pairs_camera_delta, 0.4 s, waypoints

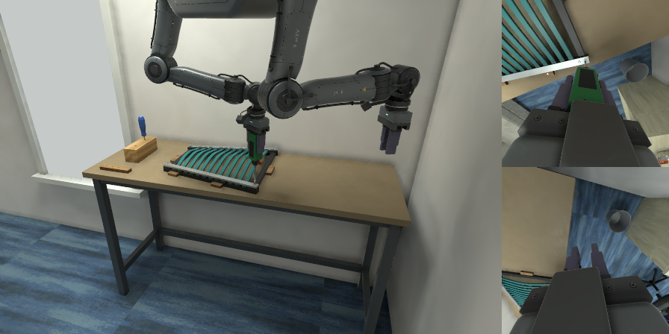R 419 -58 963, 0 90 43, 12 42 -90, 23. L 19 -74 1203, -1 90 44, 64 34 -69, 46. Base. Camera 641, 0 -91 -42

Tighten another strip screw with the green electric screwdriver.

R: position x=+0 y=+0 z=+0 rotation rx=-0.1 ry=+0.5 rz=-0.3 | L: position x=-1 y=+5 z=+2 rotation rx=-0.5 ry=+0.2 rz=+0.0 grip=-10 | base forward=+0 left=+0 turn_left=+0.0
